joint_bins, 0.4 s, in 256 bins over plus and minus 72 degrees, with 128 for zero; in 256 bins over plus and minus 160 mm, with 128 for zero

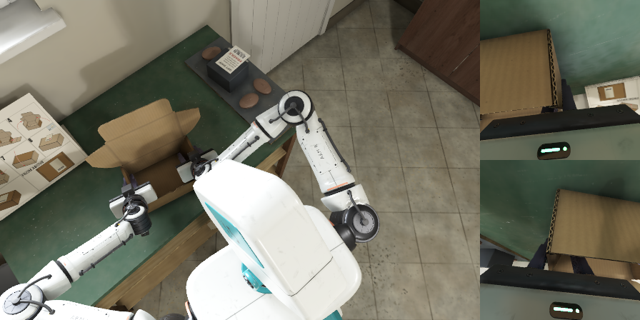R joints 102 10 -117 108 47 -74 114, 537 -7 28, 71 0 -71, 1 100 2, 47. L joints 100 51 -122 125 25 -62 98, 548 207 31, 77 -2 -64, 3 100 0, 9. Torso joints 207. Base. Camera 52 79 1052, 33 -21 -92, -51 -86 1

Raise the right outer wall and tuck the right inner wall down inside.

128 131 127 130 127 129 127 42 128 128 128 128 128 128 128 45 128 128 128 128
